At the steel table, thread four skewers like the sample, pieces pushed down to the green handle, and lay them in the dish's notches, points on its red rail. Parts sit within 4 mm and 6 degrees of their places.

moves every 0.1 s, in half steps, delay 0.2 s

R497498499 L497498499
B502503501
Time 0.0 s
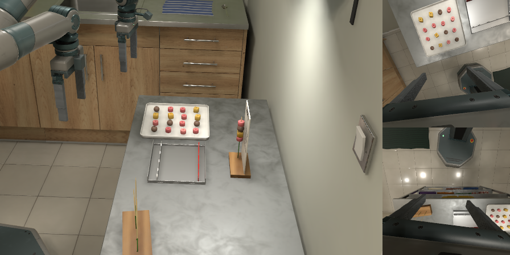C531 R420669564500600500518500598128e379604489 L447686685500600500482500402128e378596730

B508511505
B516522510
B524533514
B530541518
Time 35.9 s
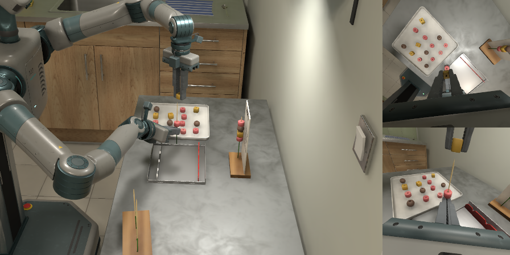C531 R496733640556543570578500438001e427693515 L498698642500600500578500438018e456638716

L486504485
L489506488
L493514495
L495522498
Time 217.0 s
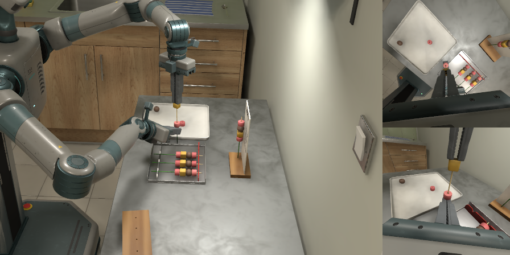C531 R497733641556543571578500438001e428694516 L495701638501600499578498438007e456638715

L501556506
L500558504
L500558504
L500558504
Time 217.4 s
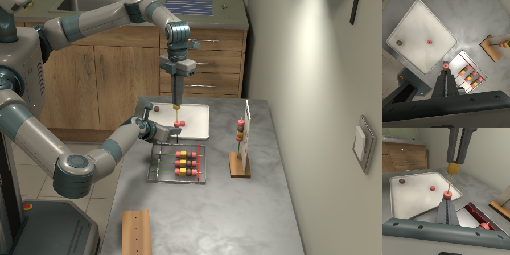C531 R497733641556543570578500438001e428694516 L495703639501600499578499438007e457639715

L500560504
L500560504
L500560504
L500560504
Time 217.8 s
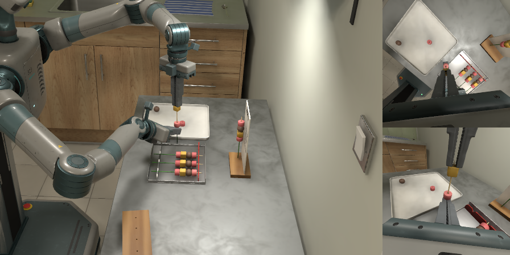C531 R497733641556543570578500438001e428694516 L495704639501600499578499438007e457639715

L500562504
L500562504
L500562504
L500562504
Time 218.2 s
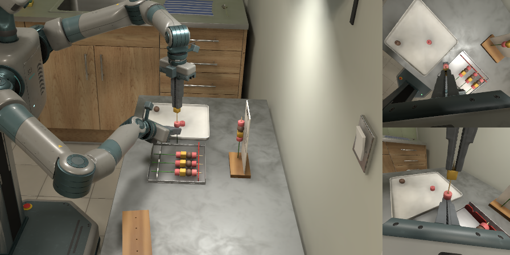C531 R497733641556543570578500438001e428694516 L495706639501600500578499438007e457640715

L500562504
L500562504
L500562504
L500562504
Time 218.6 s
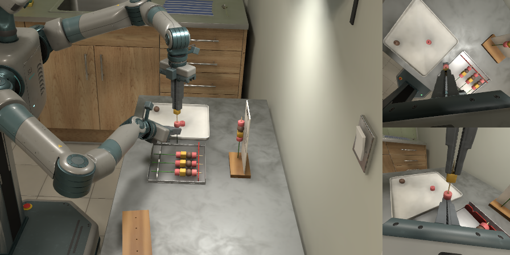C531 R497733641556544570578500438001e428693516 L495708639501600500578499438007e458641715

L500562504
L500564504
L500564504
L500562504
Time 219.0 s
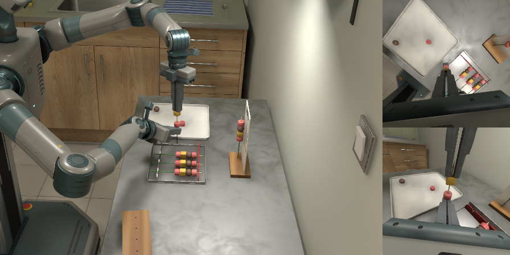C531 R497733641556544570578500438001e428693516 L495709639501600500578499438007e458642715

L500560504
hold
hold
hold
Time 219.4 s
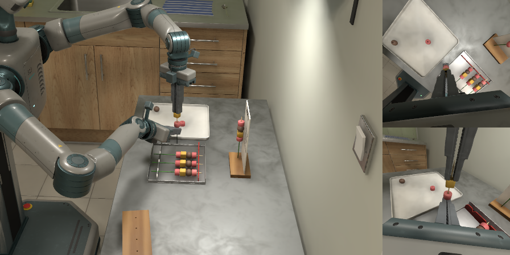C531 R497733641556544570578500438001e428693516 L496711639501600500578499438007e458643715

hold
hold
hold
hold
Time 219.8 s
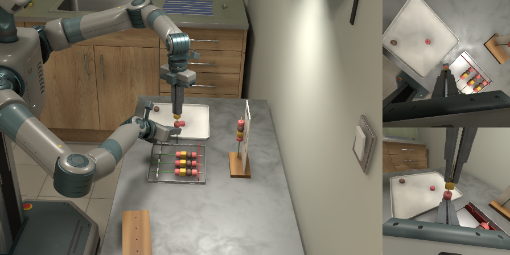C531 R497733641556544570578500438001e428693516 L496713639501600500578499438007e458644715

L498542505
L498544505
L498548505
L500550504
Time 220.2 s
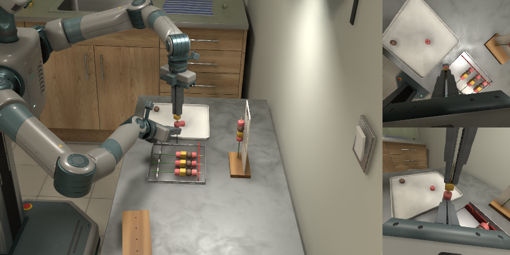C531 R497733641556544570578500438001e428693516 L496713639501600500578499438007e458644715

L500552504
L500554504
L500556504
L500556504e505524502
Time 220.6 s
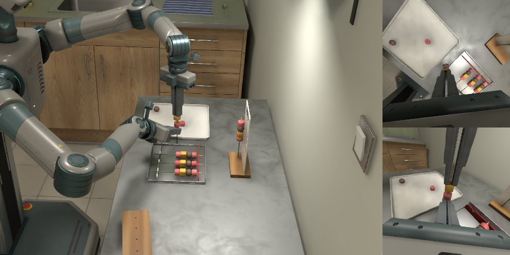C531 R497733641556544570578500438001e428693516 L496714639501600500578499438007e459645716

L500554504
hold
hold
L500540504
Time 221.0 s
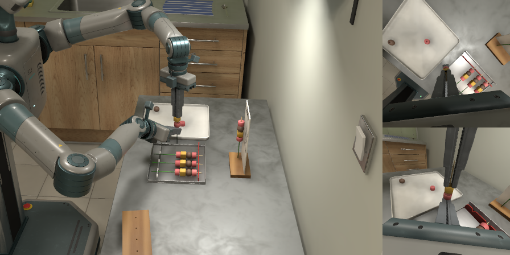C531 R497733641556544570578500438001e428693516 L496716639501600500578499438007e459645716

L497516504
L497490504
L496484502
hold
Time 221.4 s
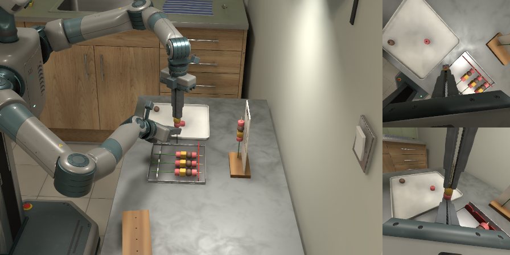C531 R497733641556544570578500438001e428693516 L496717639500600500578500438007e459646715

hold
hold
L499498503
hold
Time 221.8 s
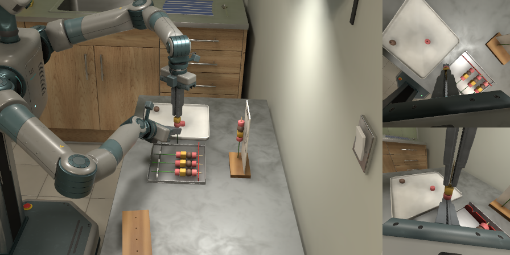C531 R497733641556544570578500438001e428693516 L496715639500600500578500438007e458644716

L506498512500500500528
L522498531
L526500556
L519508582
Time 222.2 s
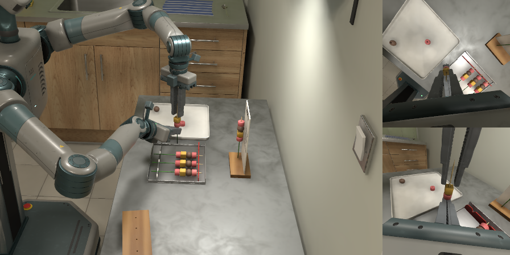C531 R497733641556544570578500438001e428693516 L496715639500600500578500438018e458644716

L496518598e491508588
L469528607e484510606
L452534609e477510615
L443538609e472514617
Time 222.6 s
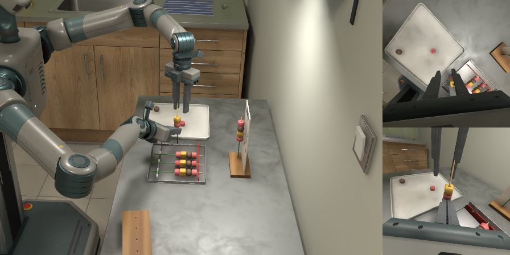C531 R497733641556544570578500438001e428693516 L499716653500600500578500438035e458646725

L440540611
L440540611
L440538611
L439538609
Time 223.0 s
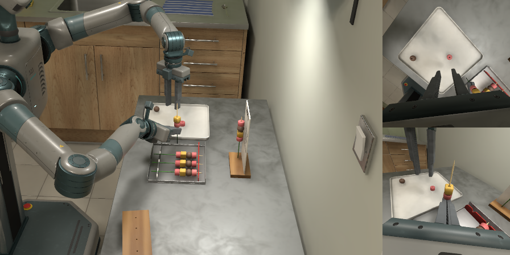C531 R497733641556544570578500438001e428693516 L491722668501600500578499438035e453647745

L440538608
L441538606e448526596
L448534593e448520584
L460526572
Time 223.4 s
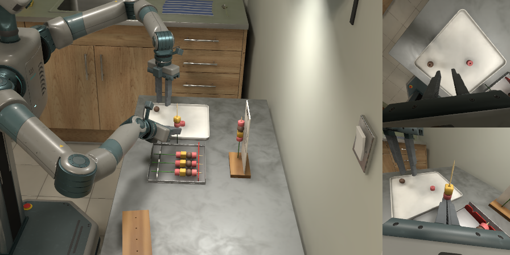C531 R497733641556544570578500438001e428693516 L480729688501600500578499438035e445651763

L472516546
L485508523
hold
hold
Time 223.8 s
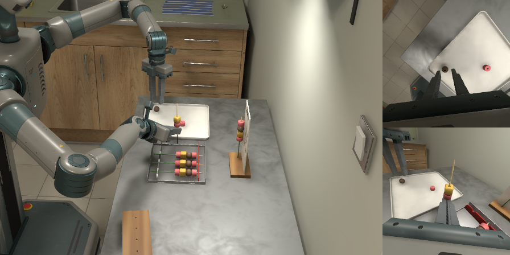C531 R497733641556544570578500438001e428693516 L473733700500600500578500438035e437654775

hold
L499522498
L499544498
L497562499
L498560501
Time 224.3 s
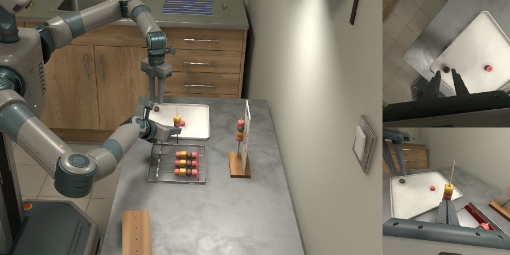C531 R497733641556544570578500438001e428693516 L473734700500600500578500438035e437654776

L498542501
hold
hold
hold
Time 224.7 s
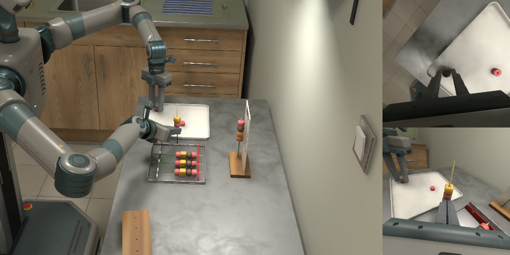C531 R497733641556544570578500438001e428693516 L473744700500600500578500438035e438660776

hold
L498500501500500500487
hold
hold
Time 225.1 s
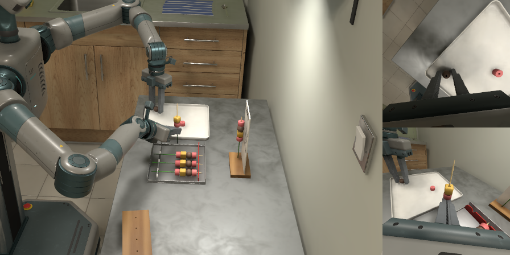C531 R497733641556544570578500438001e428693516 L473745700500600500578500438034e438660776

hold
L499482498
L499454498e497476499
L505424484e503456487
L512402462e514444466
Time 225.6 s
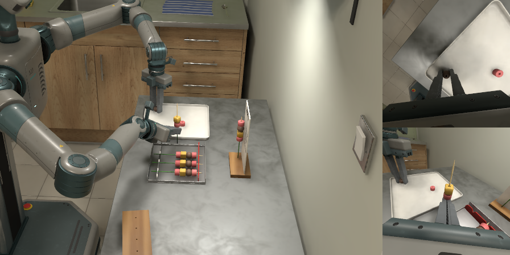C531 R497733641556544570578500438001e428693516 L473745700500600500578500438023e438660776

L525398434e532446439
L535406410500500500500e544448418
L541416394e551454401
L543424389e549456392
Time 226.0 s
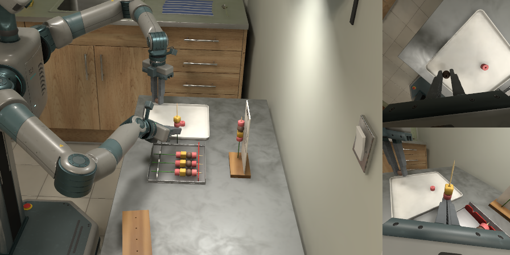C531 R497733641556544570578500438001e428693516 L475731696500600500578500438023e440652772

L543424386
L543426386
L543426386
L542426387
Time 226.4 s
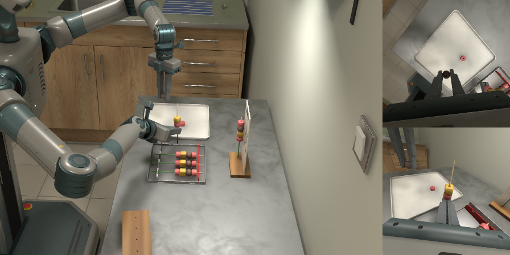C531 R497733641556544570578500438001e428693516 L482719680500600500578500438023e448644755

L543428389
L543436389e519472374
L540450397
L535464409
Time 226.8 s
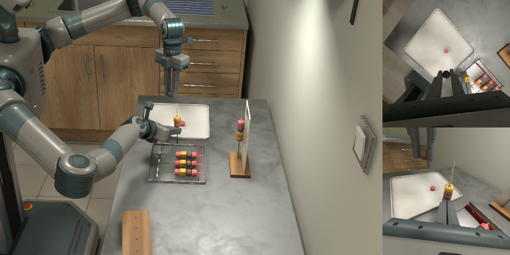C531 R497733641556544570578500438001e428693516 L490706659499600500578501438023e453639736

L527480433
L514490461
hold
hold
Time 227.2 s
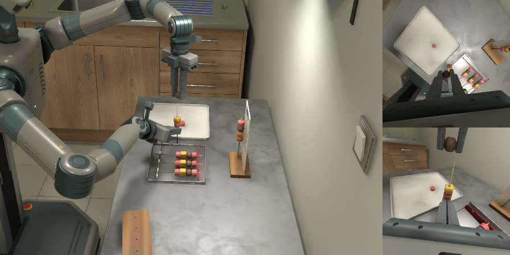C531 R497733641556543571578500438001e428693516 L497699643499600500578501438023e455636718

hold
L493498495
L487500488
L484504486
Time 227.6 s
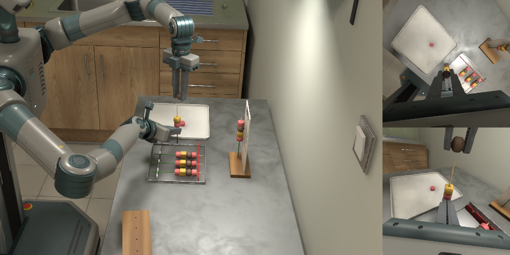C531 R497733641556544570578500438001e428693516 L498699641500600500578500438023e456636715

L488508490
L493516495
L496524500
L496528502
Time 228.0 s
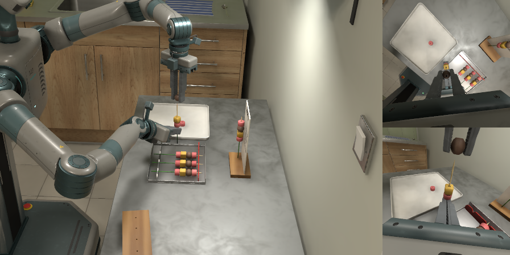C531 R497733641556543571578500438001e428693516 L496699639500600500578500438023e456636714

L497530504
hold
L498510501
L498504501
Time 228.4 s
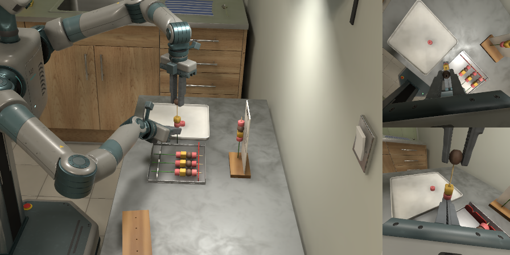C531 R497733641556544571578500438001e428693516 L496703639500600500578500438023e457638715

hold
hold
L499498503
hold
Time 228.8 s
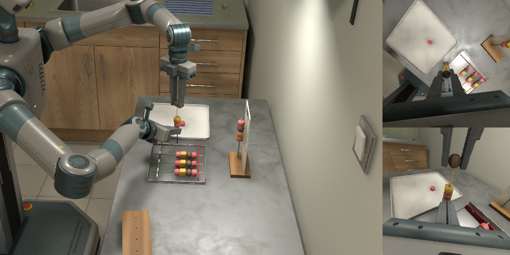C531 R497733641556543571578500438001e428693516 L495705639500600500578500438023e457639715

hold
hold
L498498501500500500510
hold
hold
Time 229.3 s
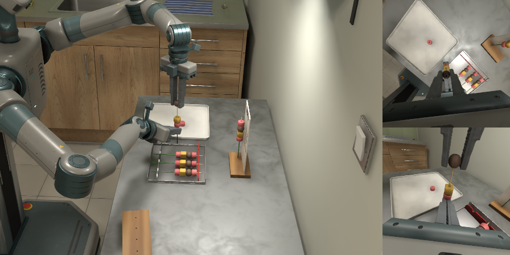C531 R497733641556544571578500438001e428693516 L496705639500600500578500438023e457639715

hold
L497490504
L496468502
L496452502
L498460501
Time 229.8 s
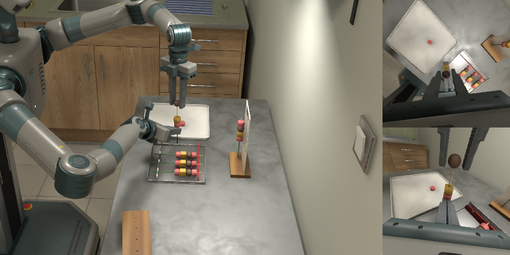C531 R497733641556544571578500438001e428693516 L496705639500600500578500438033e457639715

hold
hold
hold
hold
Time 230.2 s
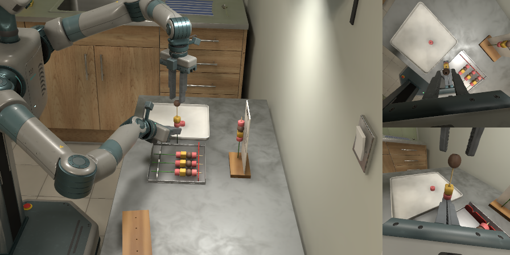C531 R497733641556544571578500438001e428693516 L495699639500600500578500438033e456636714

hold
hold
L496498502499500498476
hold
hold
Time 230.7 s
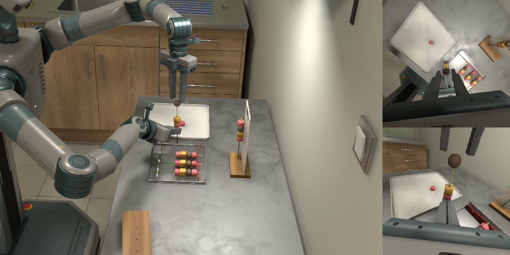C531 R497733641556544571578500438001e428693516 L496699639500600500578500438033e456636714

L499498503
L499504503
L499516503
L497530504
L497538504
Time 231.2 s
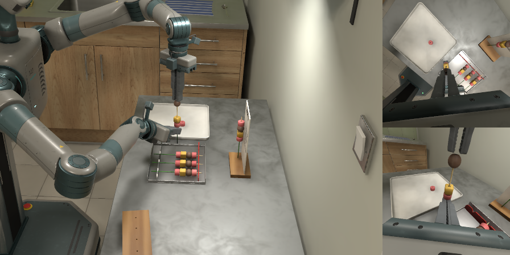C531 R497733641556544571578500438001e428693516 L496699639500600500578500438008e456636714

L497544504
L499548503
L502550504
L502550504
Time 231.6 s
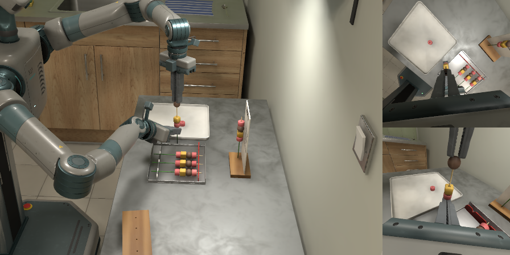C531 R497733641556543570578500438001e428694516 L495700639501600499578499438008e456638715

L502550504
L500550504
L500550504
L500548504e506520499
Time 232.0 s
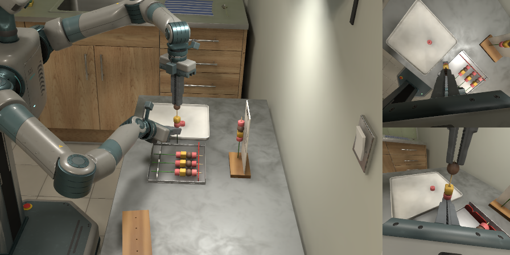C531 R497733641556544570578500438001e428693516 L495703639501600499578499438008e457639715

L498546505
L498550505
L500554504
L500558504
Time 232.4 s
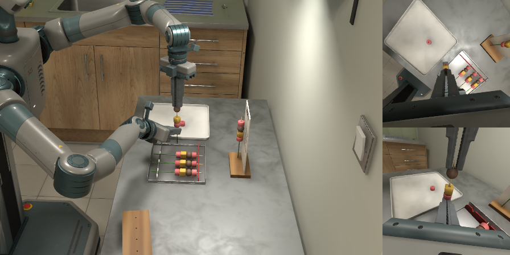C531 R497733641556544570578500438001e428693516 L496705638501600499578499438008e457640715

L500560504
L500562504
L501564506
L501566506
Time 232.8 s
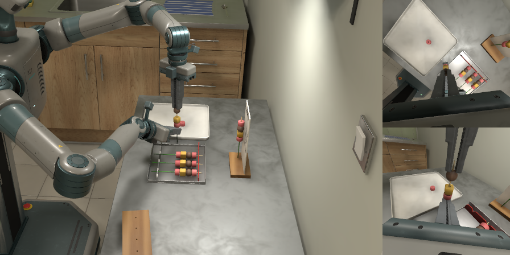C531 R497733641556544570578500438001e428693516 L495707639501600499578498438008e457641715

L501568506
L501570506
L500568504
L500564504
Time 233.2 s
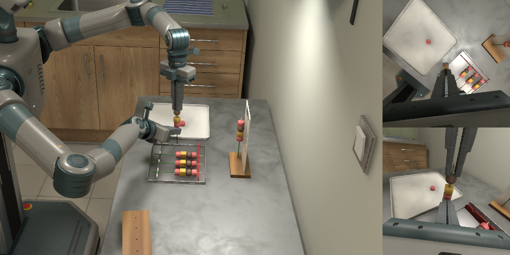C531 R497733641556544570578500438001e428693516 L496709639501600499578498438008e458642716

L500548504
L498512505
L497488504
L497484504
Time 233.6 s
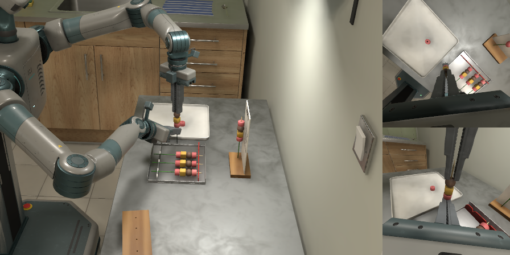C531 R497733641556544570578500438001e428693516 L496711639501600499578499438008e458643716

hold
hold
L496494502
hold
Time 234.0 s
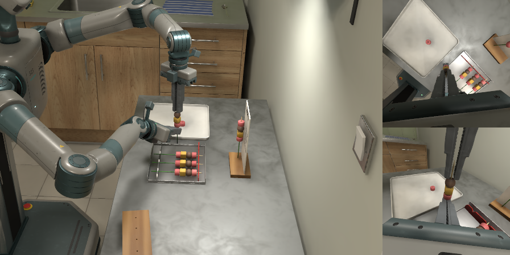C531 R497733641556544571578500438001e428693516 L496710639500600500578500438008e458643716

L499498503500500500524
L512496519
L527496540e500502518
L536512567e500510540
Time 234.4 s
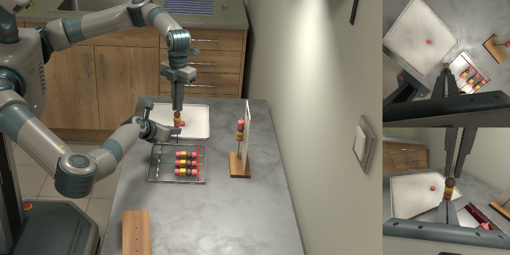C531 R497733641556544570578500438001e428693516 L496709639500600500578500438008e458642716

L533534587
L520562597
L507580602
L497590600
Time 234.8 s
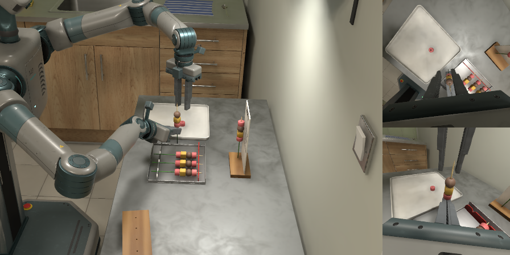C531 R497733641556544570578500438001e428693516 L500711647500600500578500438032e457643721

L493592598
L493582584e490542570
L494564568
L497540542
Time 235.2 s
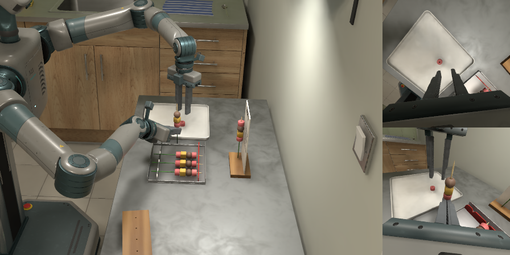C531 R497733641556544570578500438001e428693516 L501727666500600500578499438032e457651737

hold
L497506508
hold
hold
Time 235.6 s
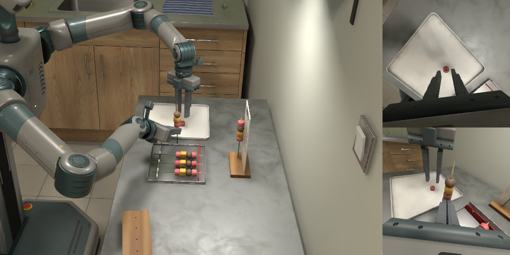C531 R497733641556544570578500438001e428693516 L501734672500600500578500438032e455655744

hold
L498522501
L499544498
L497562499
L500562500
L498542501
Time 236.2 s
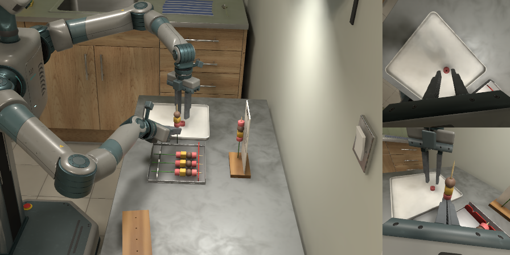C531 R497733641556544570578500438001e428693516 L501735673500600500578500438032e455657744

L498522501
hold
hold
hold
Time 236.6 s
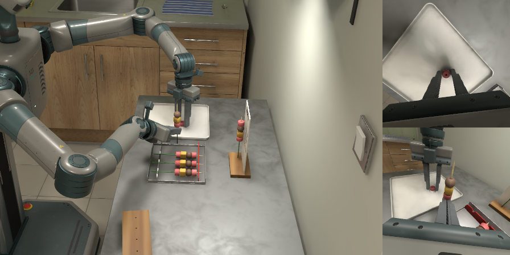C531 R497733641556544570578500438001e428693516 L501745672500600500578500438032e456662744

L498500501500500500488
hold
hold
hold
L498494501
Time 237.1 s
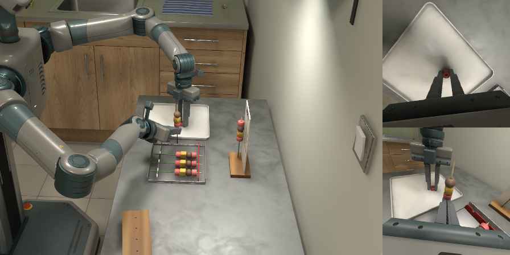C531 R497733641556544570578500438001e428693516 L501745672500600500578500438022e456662744

L498468501
L499438498
L497404486e497450486
L495382469e497436472
L493374450e501430453
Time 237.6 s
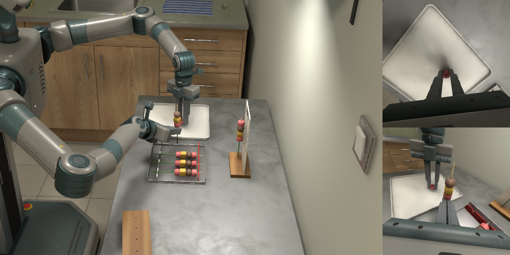C531 R497733641556544570578500438001e428693516 L501741672500600500578500438022e456660744

L490374436e502434441
L490378427e502438429
L490380422e501442423
L490390418e501448417
